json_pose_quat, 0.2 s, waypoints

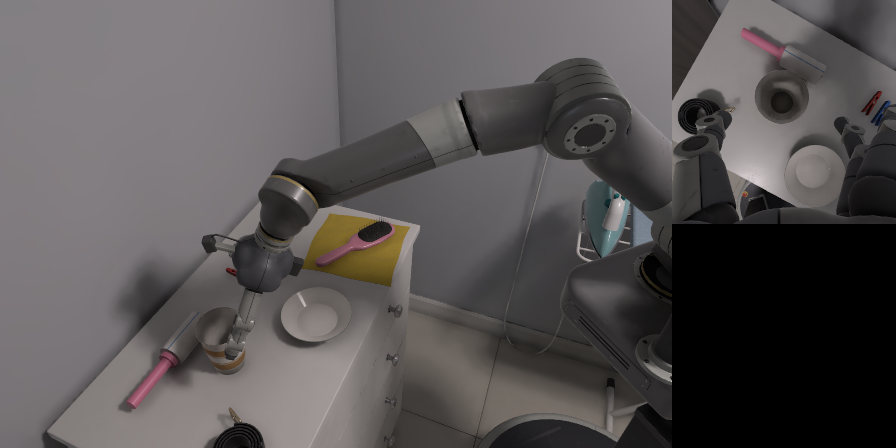R 313 743 151, 14 42 -90, 95 -32 0, 144, tips 0 -85 177, 30 125 157, 0 82 179, -30 124 157. Camera -317 764 829, 73 -25 -63, -35 -94 -4
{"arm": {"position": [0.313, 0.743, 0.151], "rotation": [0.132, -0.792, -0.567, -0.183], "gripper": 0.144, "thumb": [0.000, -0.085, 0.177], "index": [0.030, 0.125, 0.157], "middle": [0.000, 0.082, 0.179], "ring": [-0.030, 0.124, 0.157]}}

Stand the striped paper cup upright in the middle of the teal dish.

{"arm": {"position": [0.316, 0.754, 0.126], "rotation": [0.132, -0.792, -0.567, -0.184], "gripper": 0.127, "thumb": [0.000, -0.076, 0.176], "middle": [0.000, 0.072, 0.178], "ring": [-0.030, 0.125, 0.157]}}
